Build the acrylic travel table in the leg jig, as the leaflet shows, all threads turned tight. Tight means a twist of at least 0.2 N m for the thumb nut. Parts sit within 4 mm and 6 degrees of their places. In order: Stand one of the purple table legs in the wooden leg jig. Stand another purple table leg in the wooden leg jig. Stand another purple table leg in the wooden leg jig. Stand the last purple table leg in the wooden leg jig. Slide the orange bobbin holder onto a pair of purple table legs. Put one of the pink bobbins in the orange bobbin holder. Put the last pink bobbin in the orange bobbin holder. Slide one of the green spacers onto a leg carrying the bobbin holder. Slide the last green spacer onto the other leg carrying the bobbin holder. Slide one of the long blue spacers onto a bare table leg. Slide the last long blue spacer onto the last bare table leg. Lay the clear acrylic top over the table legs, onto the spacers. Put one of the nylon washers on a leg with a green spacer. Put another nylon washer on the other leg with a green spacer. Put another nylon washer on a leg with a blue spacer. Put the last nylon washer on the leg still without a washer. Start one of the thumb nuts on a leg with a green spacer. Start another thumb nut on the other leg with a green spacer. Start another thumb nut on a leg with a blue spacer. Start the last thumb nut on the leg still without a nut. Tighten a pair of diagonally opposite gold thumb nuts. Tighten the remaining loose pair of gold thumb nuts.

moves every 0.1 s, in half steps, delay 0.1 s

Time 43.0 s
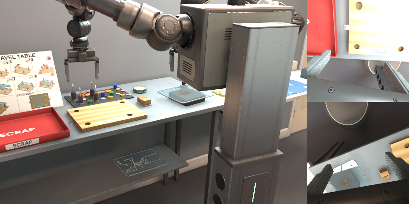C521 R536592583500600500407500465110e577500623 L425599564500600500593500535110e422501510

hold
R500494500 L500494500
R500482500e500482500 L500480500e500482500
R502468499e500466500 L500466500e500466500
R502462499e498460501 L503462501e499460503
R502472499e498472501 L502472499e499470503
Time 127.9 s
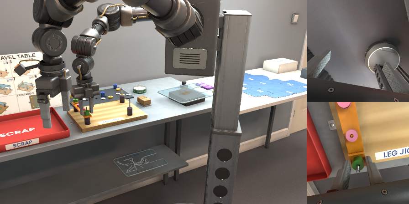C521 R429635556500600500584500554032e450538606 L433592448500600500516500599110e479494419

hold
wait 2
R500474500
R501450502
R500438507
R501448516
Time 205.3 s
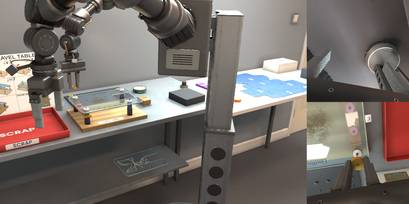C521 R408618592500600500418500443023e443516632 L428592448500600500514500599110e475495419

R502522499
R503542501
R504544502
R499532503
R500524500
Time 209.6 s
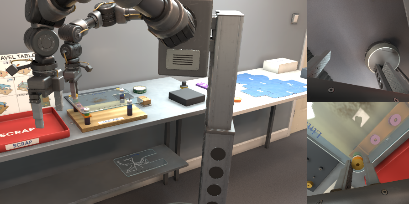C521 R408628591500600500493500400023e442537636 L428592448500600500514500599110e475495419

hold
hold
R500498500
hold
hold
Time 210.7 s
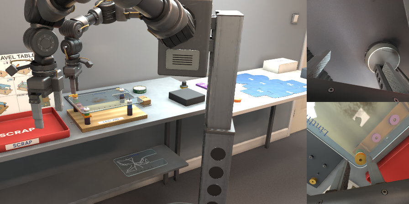C521 R409623596500600500493500400034e443531643 L428592448500600500514500599110e475495419

R518500562500498500500
R511504550500492500500
R499506539500480500500
R480518546499452498500
R462528563500424500500
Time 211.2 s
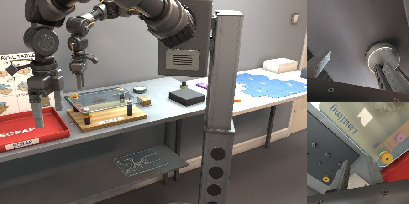C521 R412623608499600500499500400034e446529652 L428592448500600500514500599110e475495419

R458534568500402500500
R462534563500392500500
R462534563500388500500
R458536565501388502500
R454540570501384502500
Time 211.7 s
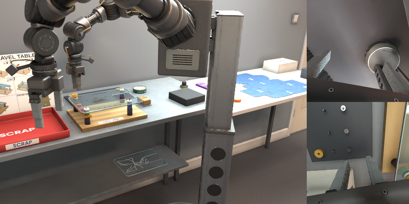C521 R401632625500600500578499438034e446531654 L428592448500600500514500599110e475495419

R454542570500384500500e494534483
R455542571500384500500e496552483
R458540568498390501500e497564481
R465532556499408503500e497558476
R477526541501432502500e497550473
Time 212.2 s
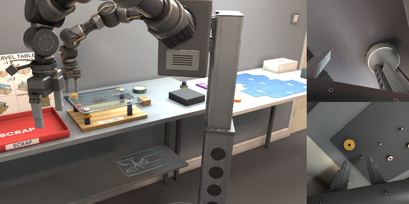C521 R391641641501600499598499522034e445541650 L428592448500600500514500599110e475495419

R485514521501462502500
hold
hold
hold
hold
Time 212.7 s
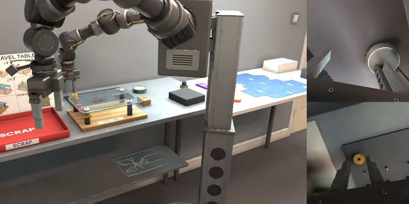C521 R387645646500600500586500551034e445547646 L428592448500600500514500599110e475495419

R503514501
R504526500e503528491
R504528500
R501520502
R501512502
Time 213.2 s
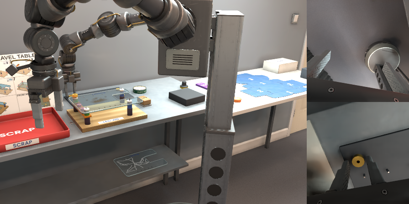C521 R388648646500600499586500550034e445551644 L428592448500600500514500599110e475495419

hold
hold
R500500500500500500484
hold
hold
hold
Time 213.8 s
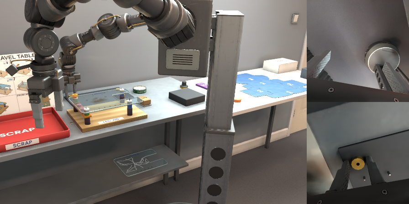C521 R388650646500600500586500550025e445553643 L428592448500600500514500599110e475495419

hold
hold
R500500500500500500493
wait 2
R503476498
R506454494500496500500
R511448488500474500500
R524462478500446500500
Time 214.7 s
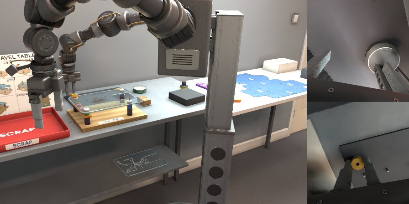C521 R388644645500600500585500553024e445546648 L428592448500600500514500599110e475495419

R537466462500418500500e506448543
R544464450500398500500e508446538
R549462443499388498500e508454528
R551462443499388498500
R553464442499388498500
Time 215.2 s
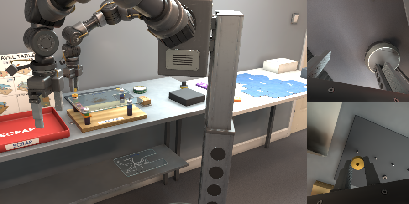C521 R398635634500600500522500598024e447533657 L428592448500600500514500599110e475495419

R553464442500386500500e504456507
R553466442500384500500e504458502
R551468443500384500500e500456488
R552472440499386498500e497458481
R555478438501386497500e495458470
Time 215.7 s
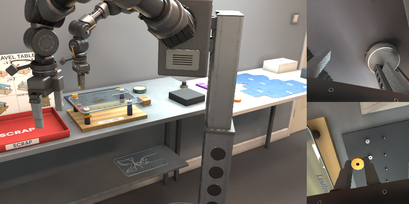C521 R410628622499600500437499578024e448524657 L428592448500600500514500599110e475495419

R557484437499386498500e494474473
R557486437500386500500e495484477
R555488438500388500500
R555488438500386500500
R554488437499384498500
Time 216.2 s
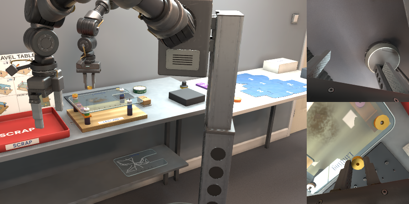C521 R424623606499600500401499490024e446517650 L428592448500600500514500599110e475495419

R549486433499390498500
R537488424500412500500
R518490413500440500500
R496492398500468500500e489494402
R480492387
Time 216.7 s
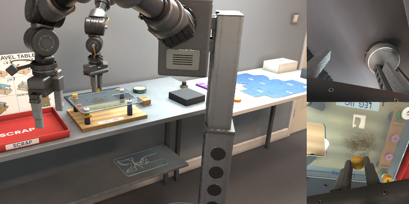C521 R435620586500600500443500418024e444511630 L428592448500600500514500599110e475495419

R472492382
R474492389
R478492407
R484494434
R492496465
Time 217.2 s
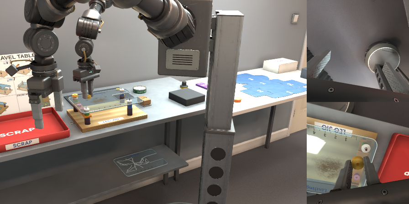C521 R429618559500600500445500417024e444514607 L428592448500600500514500599110e475495419

hold
R500500500
hold
hold
hold
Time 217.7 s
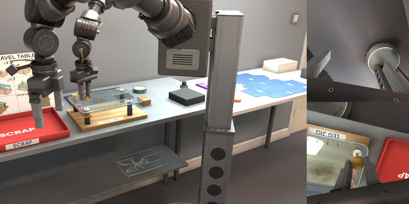C521 R429618556500600500445500417024e445514605 L428592448500600500514500599110e475495419

R501522502
R499542503
R502544503e492544503
R499532503e493540504
R501524502e495532503
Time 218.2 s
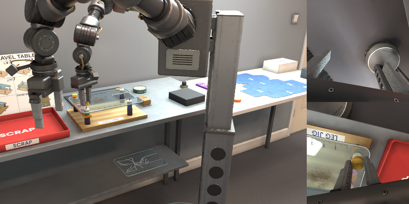C521 R429625556500600500445500417024e444519605 L428592448500600500514500599110e475495419

R501518502
hold
hold
R500502500
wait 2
R500504500500548500500
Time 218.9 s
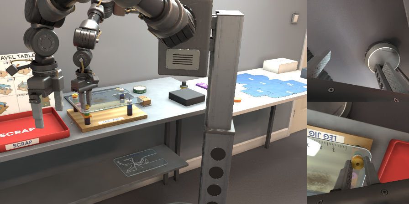C521 R429628556500600500445500417024e443524606 L428592448500600500514500599110e475495419

R500504500500596500500
R500504500500622500500
R500504500500624500500
R500504500500624500500
R500504500500626500500
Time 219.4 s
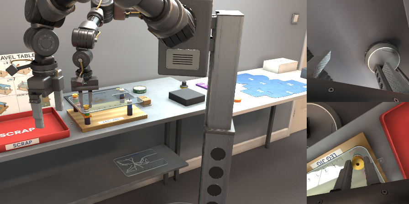C521 R429628556500600500400500496024e442531609 L428592448500600500514500599110e475495419

R500504500500626500504
R498504501498626501500e498516508
R498504501498624501500e501502502 Le500502500
R498504501500624500500e499498498
R498504501500626500500e499500498
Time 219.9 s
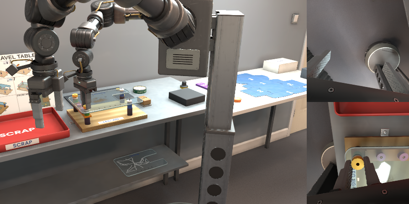C521 R429628556500600500440500580024e442535611 L428592448500600500514500599110e475495419

R498504501500624500500e497506499
R498504501500626500500e500502500
R498504501500626500500
R498502501500626500504e499500498
R500502500500626500500e498502497
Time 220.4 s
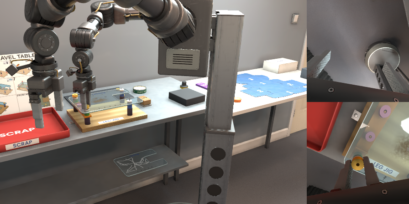C521 R429628556500600500552500585023e442536611 L428592448500600500514500599110e475495419

R500502500500624500500e498500497
R500502500500624500500e499502498
R498502501500624500500e499502498
R498502501500624500500e499500498
R498502501498624501500e497502502
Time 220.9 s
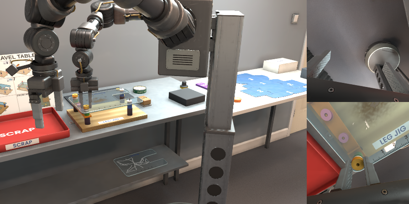C521 R429628556500600500600500506023e442535610 L428592448500600500514500599110e475495419

R498502501498624501500e497500502
R498502501498624501500e499508506
R498502501500620500500e499502498
R498502501500606500500
R498502501500582500500
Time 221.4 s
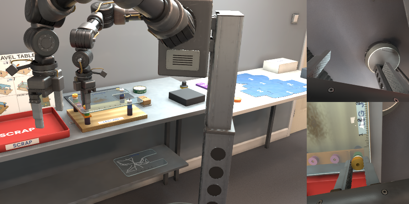C521 R429628556500600500547500412023e442536611 L428592448500600500514500599110e475495419

R498502501498548501500
Re498498501
hold
hold
hold
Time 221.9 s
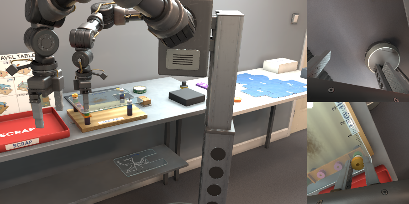C521 R429628556500600499527500404023e442537611 L428592448500600500514500599110e475495419

R500502500500500500511
hold
hold
R500500500
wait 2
R502480503
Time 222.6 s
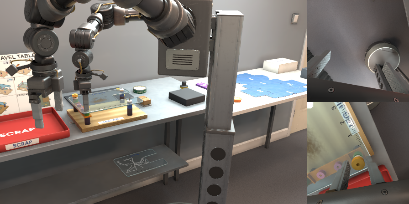C521 R429629556500600500527500404034e442537611 L428592448500600500514500599110e475495419

R503462508500498500500e498464508 Le502500499
R506464520500488500500e499452517
R512480537500476500500e499462532
R522494567500458500500
R528500591500444500500
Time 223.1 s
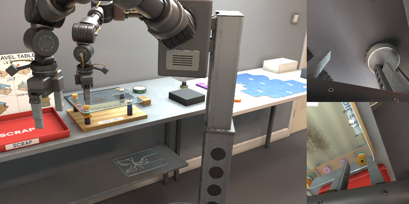C521 R431623561500600500538500407034e441529619 L428592448500600500514500599110e475495419

R531506608500436500500
R534506612500434500500
R537506609502434499500
R536506608502434499500
R534504604500434500500
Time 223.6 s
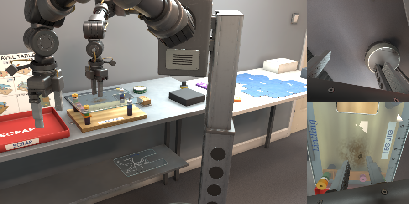C521 R438624586500600500578500437034e443526639 L428592448500600500514500599110e475495419

R533504607500436500500
R534506609502434499500
R534506609502434499500
R534506609502434499500
R532504605500434500500e559492595
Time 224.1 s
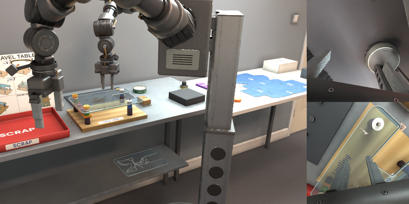C521 R447625615500600500600500495034e454525670 L428592448500600500514500599110e475495419

R533506603500430500500e563492590
R531508597500426500500
R530522590502432499500
R525542584500442500500e561536565
R522562571500446500500e557564559
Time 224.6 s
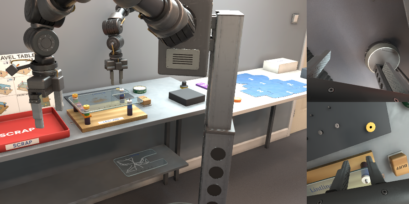C521 R453628638500600500588500547034e466525687 L428592448500600500514500599110e475495419

R520574561500446500500e552574547 Le500502500
R516568547501452502500e538558530
R510552534501464502500e525538517
R504528517501480502500
R502510506500492500500
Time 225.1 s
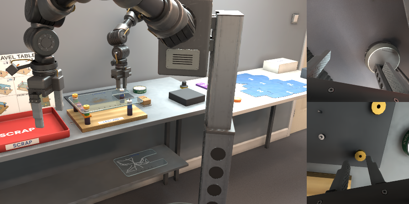C521 R458644653500600500560500580034e478540698 L428592448500600500514500599110e475495419

R500500500
hold
hold
R500514500
R503526501
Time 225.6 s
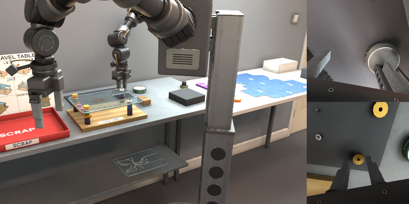C521 R458645653500600500559500581034e478540698 L428592448500600500514500599110e475495419

R503528501
R500520500
R500512500
hold
hold
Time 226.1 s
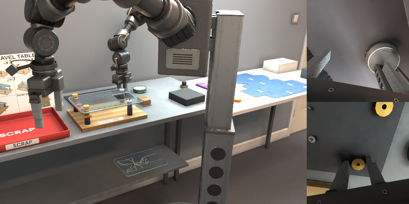C521 R458650653500600500559500581034e478544698 L428592448500600500514500599110e475495419

R500498500500500500484
hold
R501500502
hold
hold
R502500499500500500492
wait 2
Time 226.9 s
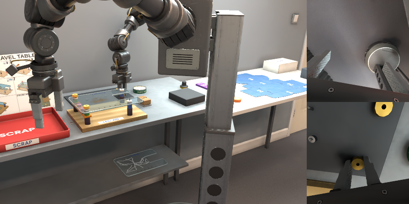C521 R458650653500600500559500581025e478543698 L428592448500600500514500599110e475495419

R500500500
hold
R499486498
R501462494
R501448490500480500500
R501456487500442500500e491464497
R499464484500410500500
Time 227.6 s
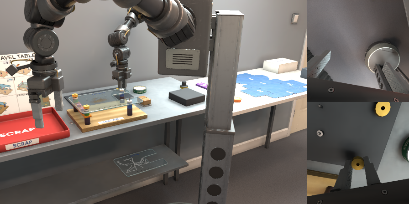C521 R458643652500600500551500586025e478540698 L428592448500600500514500599110e475495419

R500462478500396500500
R501458476500392500500
R503458475500392500500e479462482
R502458473500392500500e478462481
R502458473500392500500
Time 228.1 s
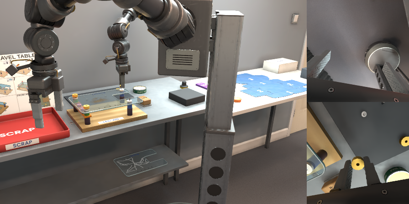C521 R459633646500600500463500593025e475532696 L428592448500600500514500599110e475495419

R501464468500392500500
R502468466500392500500
R504472462500392500500e471476466
R505474459500394500500
R504478455500392500500
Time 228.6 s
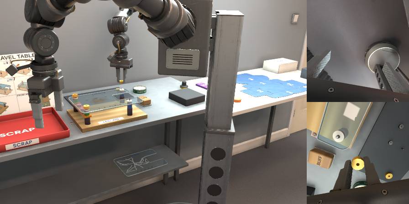C521 R460624637500600500401500516025e467524688 L428592448500600500514500599110e475496419

R503478453500392500500
R503482453502394499500e463486457
R501482454500394500500e466484455
R503484460500406500500e472484461
R504488469499426498500e482490471
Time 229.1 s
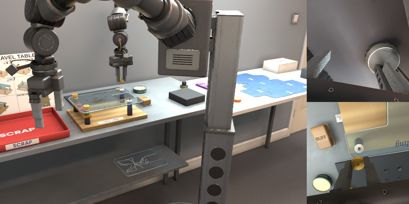C521 R460620626500600500422500437025e461521680 L428592448500600500514500599110e475495419

R501492480500454500500
R499496491500478500500
hold
hold
hold
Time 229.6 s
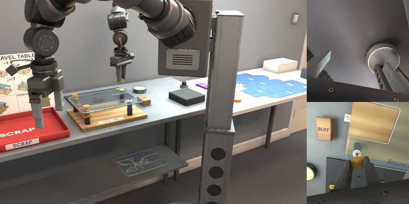C521 R460618622500600500443500418025e458519675 L428592448500600500514500599110e475495419

R501522502
R504542502
R504546502
R501534502
R499524503
